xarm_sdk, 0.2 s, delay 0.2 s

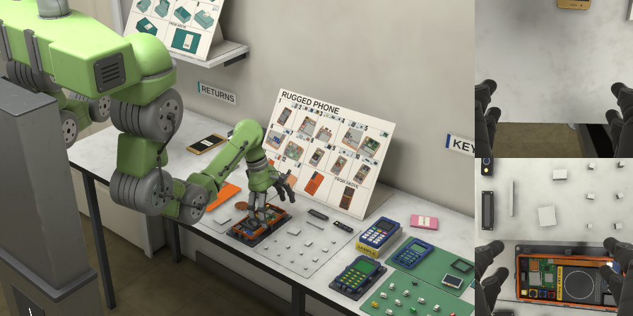R 502 -190 61, 14 -25 -96, -99 -4 -13, 114, tips 18 -65 147, 18 65 147, -18 64 146, -18 -66 147. L 532 357 164, 0 0 -100, 0 -100 0, 126, tips 18 74 147, 18 -74 147, -18 -74 147, -18 74 147. Base. Camera -617 -1088 1077, 63 59 -50, 66 -75 -3
right.set_servo_cartesian([502.1, -189.6, 61.4, -172.1, -14.6, -89.7])
right.set_gripper_position(771)
right.move_thumb(18.4, -64.9, 146.6)
right.move_index(18.4, 65.5, 147.2)
right.move_middle(-18.4, 64.1, 146.4)
right.move_ring(-18.4, -65.6, 147.1)
left.set_servo_cartesian([531.6, 356.9, 164.1, 180.0, 0.1, 0.0])
left.set_gripper_position(850)
left.move_thumb(18.4, 74.0, 146.6)
left.move_index(18.4, -74.1, 146.5)
left.move_middle(-18.4, -74.1, 146.5)
left.move_ring(-18.4, 74.1, 146.5)
base.move(0.0, 0.0, 0.0)

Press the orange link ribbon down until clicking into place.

right.set_servo_cartesian([495.8, -190.1, 62.2, -173.9, -11.6, -89.8])
right.set_gripper_position(589)
right.move_thumb(18.4, -54.4, 146.7)
right.move_index(18.4, 46.8, 146.6)
right.move_middle(-18.4, 44.1, 146.4)
right.move_ring(-18.4, -45.4, 146.4)
left.set_servo_cartesian([531.5, 356.9, 164.1, 180.0, 0.1, 0.0])
base.move(0.1, 0.0, 0.0)
